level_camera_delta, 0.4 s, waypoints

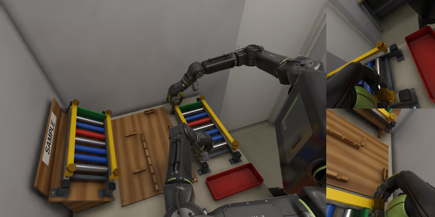R 28 686 743, 1 100 0, -100 1 -1, 17, tips 14 31 124, 24 63 125, 5 63 125, -9 40 63, -21 39 56. L 123 688 423, 0 100 0, -83 -1 -55, 17, tips 15 -31 123, 24 -65 125, 5 -61 124, -10 -40 63, -21 -39 56. Base. Camera 782, -5 70 72, 100 6 0

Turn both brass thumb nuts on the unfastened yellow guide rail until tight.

R499499500501583500485t505533485i497483493m500483492r500500496l500501497 L501500501500588499485t503476491i499514496m501510496r500500496l500500497 B500500500
